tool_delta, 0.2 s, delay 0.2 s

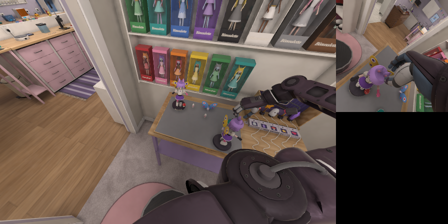R 349 419 334, 0 100 0, -97 0 24, 24, tips 13 22 104, 20 59 105, 5 59 105, -9 34 55, -18 33 49. Base. Head -31 49. Camera 1489, 0 76 65, 100 0 0

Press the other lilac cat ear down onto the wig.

R500500507500500500502t500498500i500499500m500500501r500500501l500500501 B500500500 E499500
